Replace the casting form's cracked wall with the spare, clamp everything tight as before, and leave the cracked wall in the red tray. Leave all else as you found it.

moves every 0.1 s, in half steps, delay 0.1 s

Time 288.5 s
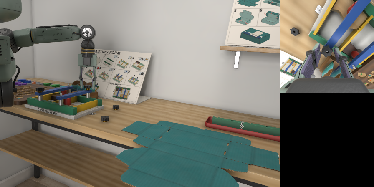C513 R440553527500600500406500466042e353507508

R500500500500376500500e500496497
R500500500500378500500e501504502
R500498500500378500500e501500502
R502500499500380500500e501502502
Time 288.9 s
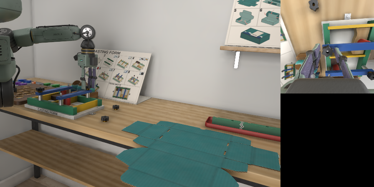C513 R440553526500600500458500409042e353507508

R500500500500378500500e501502502
R500500500500380500500e499498498
R500500500500376500500e501502502
R500500500498378501500e500498500
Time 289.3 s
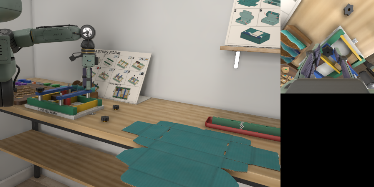C513 R440553526500600500543500410042e353507508

R500500500499380498500e501502502
R500500500500380500500e497502500
R500500500500376500500e500502500
R500500500500378500500e501504502
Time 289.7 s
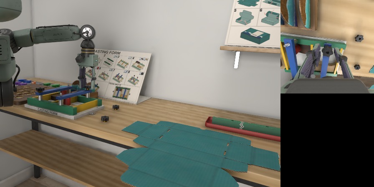C513 R440553526500600500597500476042e353508509

R500500500500378500500e499496498
R500500500500380500500e501502502
R500500500500388500500
R500500500500428500500
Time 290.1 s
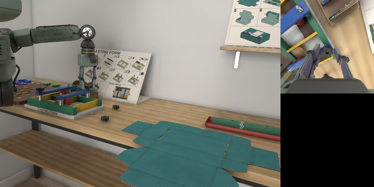C513 R440553526500600500573500569042e352507508

R500498500500472500500
R500500500
hold
R500500500500502500460
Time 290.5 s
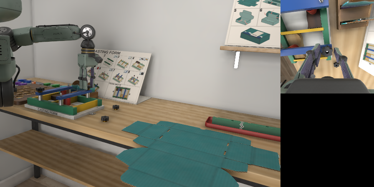C513 R440553526500600500556500583042e352506508

R500500500500506500460
R500500500500518500460
R500500500500558500463
R500500500500598500500
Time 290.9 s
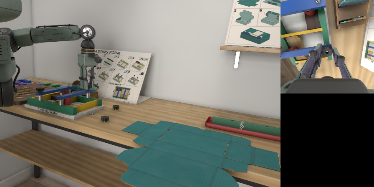C513 R440553526500600500565500576032e352507508

R500500500500616500500e506544521
R500500500500620500500
R500500500500622500500e502514506
R498500501500620500500e501504502
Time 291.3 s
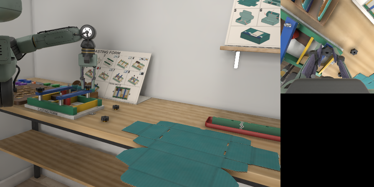C513 R440553526500600500600500492031e354516513

R497500500500622500500e498494497
R498500501500620500500e499496498
R498500501500620500500e498494497
R498500501500622500500e500502500
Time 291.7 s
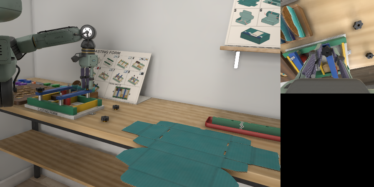C513 R440553526500600500557500418031e354515512

R498500501500622500500e497500500
R498500501500620500500e498502501
R498500501500622500500e496498498
R497500502500622500500e497504500
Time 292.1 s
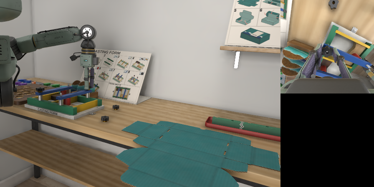C513 R440553526500600500483500401031e354516513

R498500504500624500500e497502500
R500500503500622500500e498494497
R500500503500622500500e499496498
R500500503500620500500e499498498
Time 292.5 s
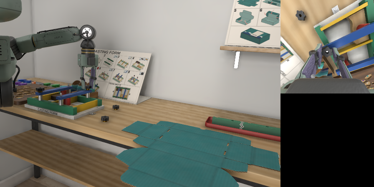C513 R440553526500600500408500462031e354515512

R500500503500622500500e500500500
R500500503500620500500e500500500
R500500503500620500500e501504502
R500500503500622500500e504510505
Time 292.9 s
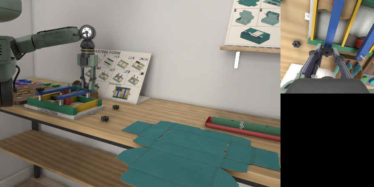C513 R440553526500600500412500547031e354516512

R501500502500622500500e501504502
R501500502500612500500e504508505
R501500502500574500500
R501500502500528500500
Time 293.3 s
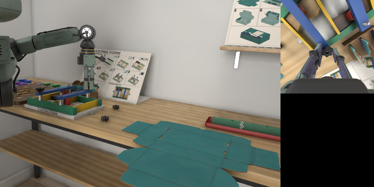C513 R440553526500600500464500593031e354517513

hold
R501500502500500500500
R501500502500498500511
R501500502500494500500
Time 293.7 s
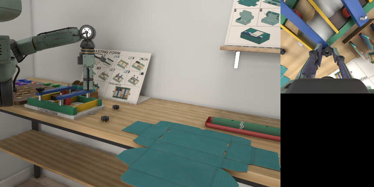C513 R440553526500600500470500595031e354518514

R500500500500482500500
R499500498500442500500e494476489
R500500500500404500500e492462483
R500500500500386500500e493456480
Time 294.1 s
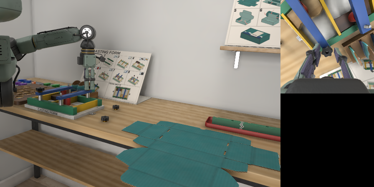C513 R440554526500600500443500582042e354516513

R500500500500382500500e494454479
R500500500500380500500
R500500500500382500500e500486493
R500500500500382500500e500506503
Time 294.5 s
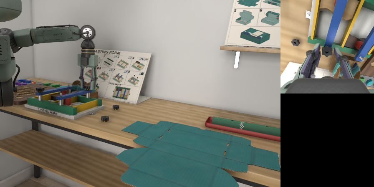C513 R440554526500600500401500511042e353507509

R500500500500380500500
R500498500500382500500e499498498
R500498500500380500500
R500500500500380500500e500506503
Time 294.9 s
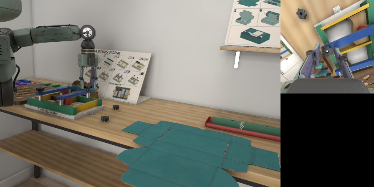C513 R440553526500600500436500423042e353506508

R500500500500382500500e500504503
R500502500500380500500e500506503
R500500500500380500500e501504502
R500500500500380500500e500500500
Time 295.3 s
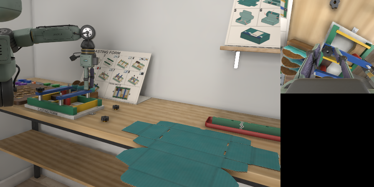C513 R440554526500600500506500400042e353507508

R500500500500380500500e501504502
R500500500500382500500e499498498
R502500499500382500500e501502502
R500498500500382500500e501502502
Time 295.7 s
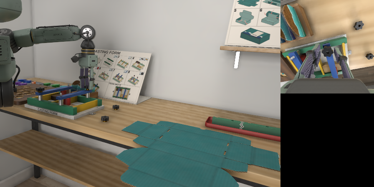C513 R440553526500600500580500440042e353507508

R500500500500378500500e500502500
R500500500500380500500e498496497
R500500500500380500500e498494497
R500500500500382500500e498502501
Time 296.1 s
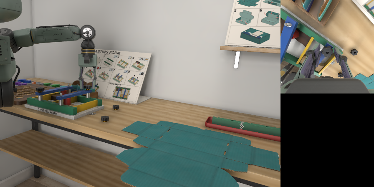C513 R440553526500600500594500535042e353507508

R500500500500390500500
R500500500500428500500e498494497
R500500500500472500500
R500500500
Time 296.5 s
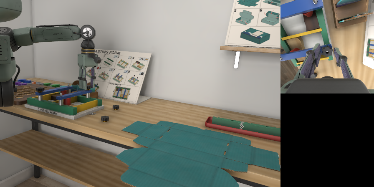C513 R440553526500600500564500577042e353506508

hold
R500500500500502500460
R500500500500506500460
R500500500500518500460
R500500500500556500500
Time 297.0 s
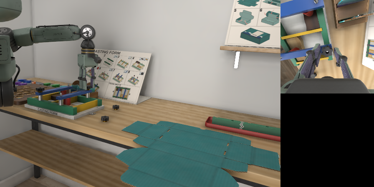C513 R440553526500600500566500575042e353507508

R500500500500596500500e503538518
R500500500500616500460
R500500500500618500500e509540518
R500500500500620500500e502514506
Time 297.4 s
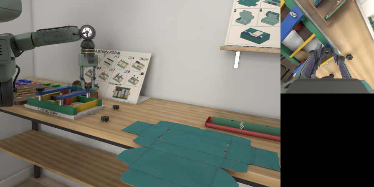C513 R440553526500600500596500528032e353514511

R500500500500618500500e502506503
R498500501500620500500e499496498
R498500501500620500500e498504501
R497500500500622500500e498494497
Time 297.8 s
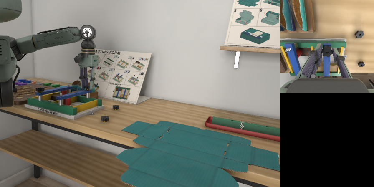C513 R440553526500600500583500445031e354516513

R498500501500620500500e501504502
R498500501500618500500e499498498
R498500501500618500500e499496498
R498500501500620500500e495494496
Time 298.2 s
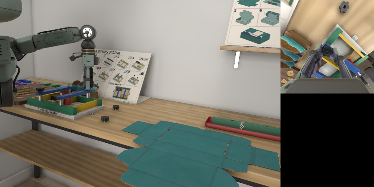C513 R440553526500600500511500401031e354516513

R498500501500618500500e497500500
R497500502500618500500e499498498
R500500503500620500500e498504501
R500500503500618500500e500500500
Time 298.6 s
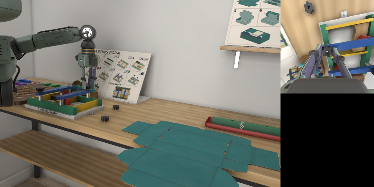C513 R440553526500600500423500437031e354516512

R500500503500620500500e500500500
R500500503500618500500e499498498
R500500503500620500500e498504501
R500500503500620500500e500500500
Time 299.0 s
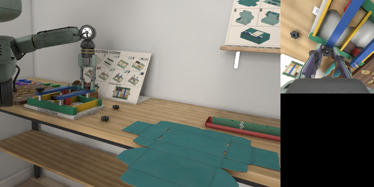C513 R440553526500600500402500518031e354516512

R500500503500620500500e501512504
R500500503500618500500e504524509
R501500502500610500500e502506503
R501500502500570500500
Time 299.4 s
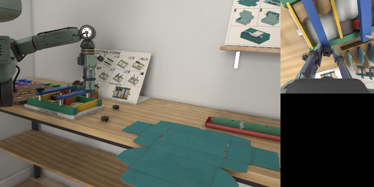C513 R440554526500600500451500587031e354518513

Re498492497
hold
hold
R501500502500494500511
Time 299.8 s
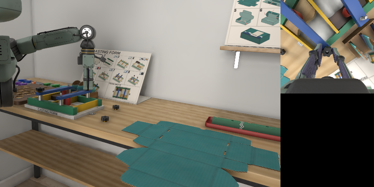C513 R440554526500600500470500595031e354517513

R501500502500482500500
R501500502500444500500e496480491
R500500500500406500500
R499500498500386500500e493458480
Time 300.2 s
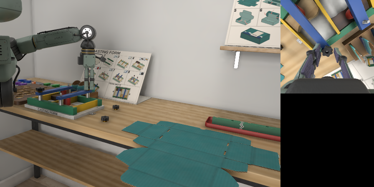C513 R440554526500600500453500588043e354515512

R500500500500382500500e493452478
R500498500500386500500e496474488
R500500500500384500500
R500500500499382498500e498504501
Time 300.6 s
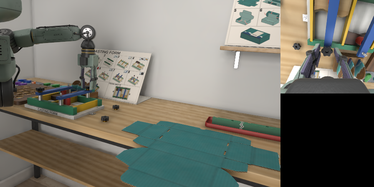C513 R440553526500600500401500514042e353507508

R500500500500382500500
R500500500500382500500e501504502
R500500500500386500500e500500500
R500500500500382500500e498504501
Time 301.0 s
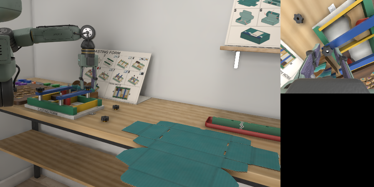C513 R440554526500600500418500443042e353507508

R500500500500384500500e502504503
R500500500500382500500e503500500
R500500500500384500500e502498499
R500500500500384500500e500494497
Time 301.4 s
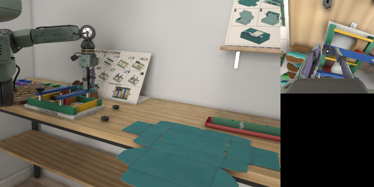C513 R440554526500600500489500401042e353507509

R500500500500384500500e502504503
R500500500498384501500e500500500
R500500500500384500500e498504501
R500498500500384500500
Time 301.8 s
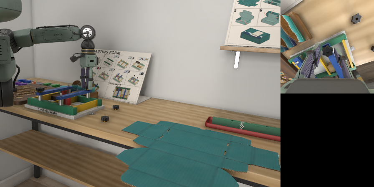C513 R440554526500600500575500434042e353507508

R500500500500384500500e500500500
R500500500500386500500e500506503
R500500500500386500500e498504501
R500500500500382500500e498504501
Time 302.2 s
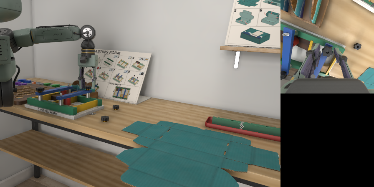C513 R440554526500600500600500502042e353507508

R500500500500382500500e499496498
R500500500500382500500e500500500
R500500500500392500500
R500500500500430500500e499494496
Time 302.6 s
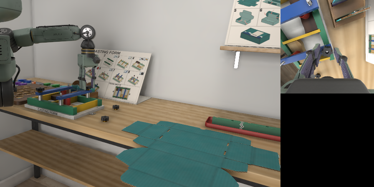C513 R440553526500600500564500576042e353507508

R500500500500472500500
R500500500
hold
R500500500500500500460
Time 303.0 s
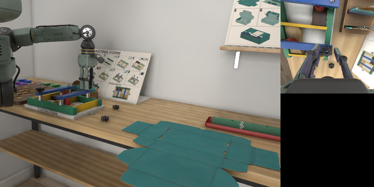C513 R440553526500600500538500593042e352506508

R500500500500500500460
R500500500500500500460
hold
hold
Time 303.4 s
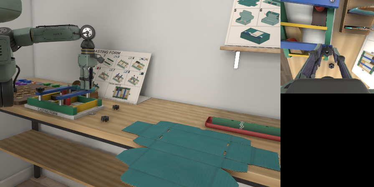C513 R440553526500600500538500593032e352506508

hold
hold
hold
R500500500500508500500
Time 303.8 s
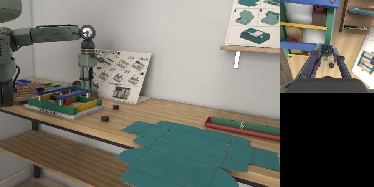C513 R440553526500600500538500593031e352506508

R500500500500548500500
R500500500500590500500
R500500500500612500500e506542521
R500500500500614500500
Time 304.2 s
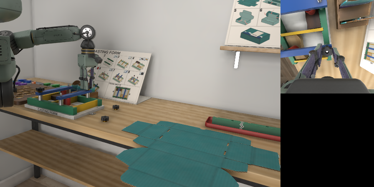C513 R440553526500600500574500568031e353513511

R500500500500614500500e503516508
R500500500500614500500e500506503
R499500498500616500500e499496498
R497500500500618500500e497502500
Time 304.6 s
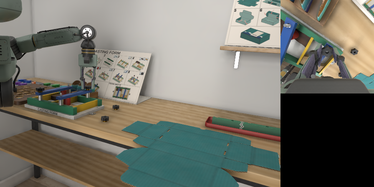C513 R440554526500600500600500490031e354515512

R497500500500616500500e498496497
R498500501500614500500e497502500
R498500501499614498500e496498498
R498500501499614498500e500500500
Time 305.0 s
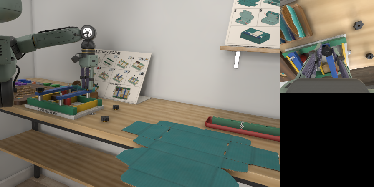C513 R440554526500600500566500425031e354515512

R498500501500616500500e498504501
R498500501500616500500e498506501
R498500501500614500500e497502500
R497500502500618500500e497500500
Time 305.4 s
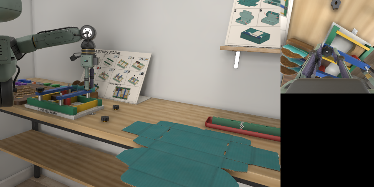C513 R440554526500600501478500403031e354516512

R498500504500616500500e499498498
R500500503500618500500e497502500
R500500503500618500500e500500500
R500500503500616500500e500498500
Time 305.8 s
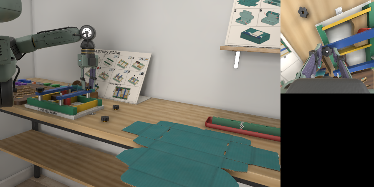C513 R440554526500600501412500452031e354516512

R500500503500616500500e500500500
R500500503500616500500e499496498
R500500503500598500500
R500500500500578500500e501504502
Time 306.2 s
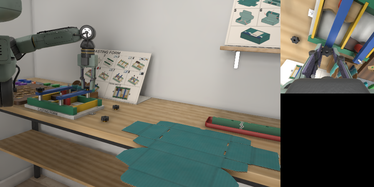C513 R440554526500600500402500522032e353516512

R499500498500546500500
hold
hold
hold
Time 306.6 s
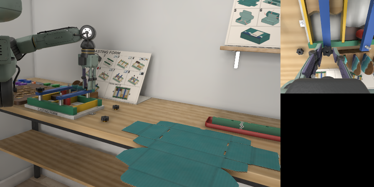C513 R440554526500600500415500553032e354516513

R500482500500504500516e502486496
R504464499500496500500
R525448493502466499500
R553462487500434500500e549448495
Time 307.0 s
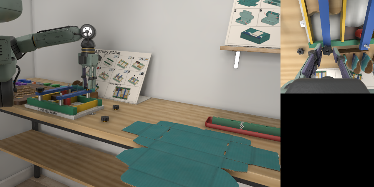C513 R441549526501600500413500550039e356512512

R578492483498412501500e568446496
R591514481500402500500e578478511
R588540481500398500500e576502517
R582562483500396500500e571526524
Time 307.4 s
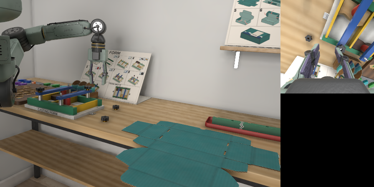C513 R457548523500600500401500488048e371506513

R572572485500396500500e562528518
R565572486502400499500e555532516
R552560488502412499500e544534514
R536540491502432499500
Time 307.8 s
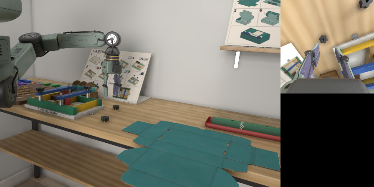C513 R471561520499600500429499429048e382510516

R516520495500460500500
hold
hold
hold
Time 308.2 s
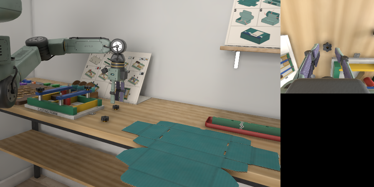C513 R475567519499600500456500410048e386513518

R500516500
R500532500
R500538500
R499534498
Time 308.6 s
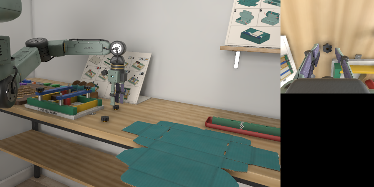C513 R475570519499600500455500411048e386515518

R499522498
hold
hold
hold
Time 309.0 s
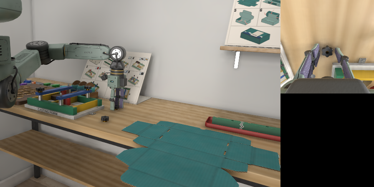C513 R475575519499600500455500411048e385518519

R500500500500500500460
R500500500500500500460
R500500500500500500460
R500500500500500500460
R500500500500500500464
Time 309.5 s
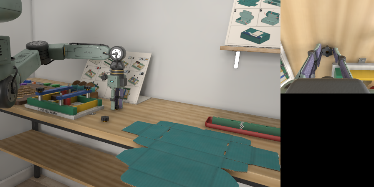C513 R475575519499600500455500411032e385518519

hold
hold
hold
hold
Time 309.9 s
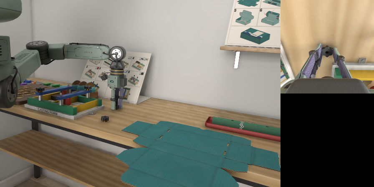C513 R475575519499600500455500411031e385518519

hold
R500488500e498488497
R500468500500498500500e498480494
R494448502502478499500e494468489
